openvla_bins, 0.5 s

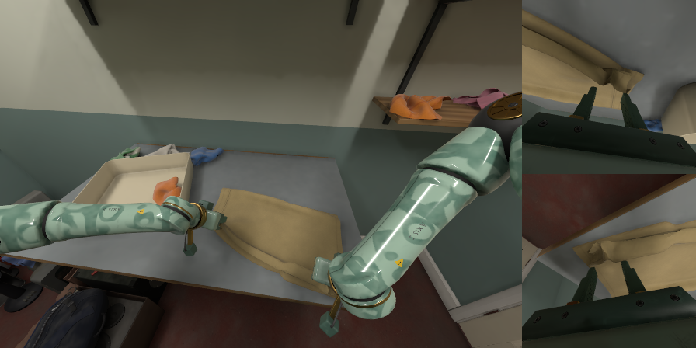R 183 264 454, 14 47 87, -94 -22 26, 44. L -150 146 591, 21 25 95, -94 -21 26, 44. Base. Head 0 40. Camera 553, 0 -77 -64

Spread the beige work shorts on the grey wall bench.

129 89 108 100 122 137 103 130 92 103 83 118 140 103 128 128 128 128 128
